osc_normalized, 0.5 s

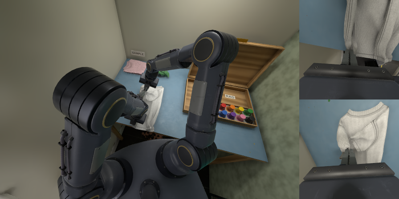R 511 -118 95, 12 21 -97, -49 -84 -24, 2. L 320 10 45, 13 21 -97, -49 -84 -24, 3. Base. Head -15 57. Camera 40 -19 705, 52 -14 -84, -26 -97 0

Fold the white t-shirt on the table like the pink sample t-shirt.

[-0.140, -0.265, -0.135, 0.156, -0.084, 0.001, 0.97, -0.029, -0.063, -0.028, 0.156, -0.083, 0.000, 0.99, 0.000, 0.000, 0.000, 0.000, 0.000]
